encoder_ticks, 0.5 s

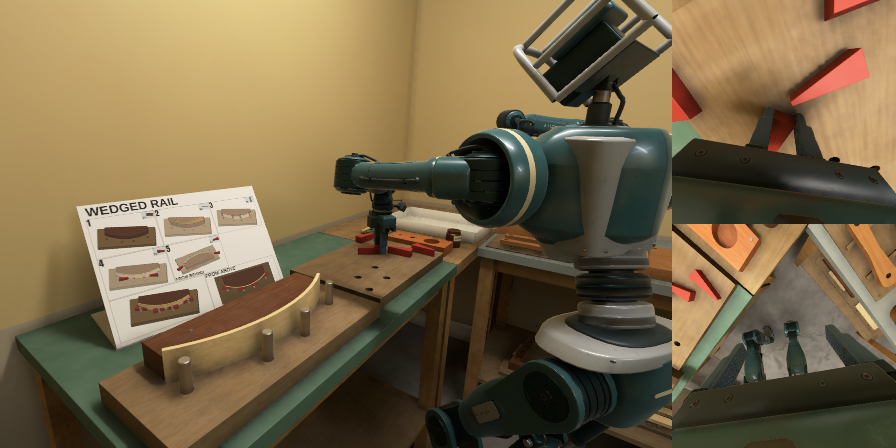R joints 107 42 -89 113 -73 97 -108, 391 -143 251, 0 0 -100, 0 -100 0, 110. L joints 85 33 -100 79 88 -77 -44, 538 184 46, 1 0 -100, -100 0 -1, 29. Torso joints 332. Base. Camera -487 716 437, 91 -33 -26, -34 -94 2
3266,2525,1040,3336,1215,3147,825,110,3020,2423,911,2943,3052,1174,1553,29,332,0,0,2048

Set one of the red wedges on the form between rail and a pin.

3266,2524,1040,3337,1215,3147,826,110,3097,2500,955,3053,3087,1080,1596,0,332,0,0,2048
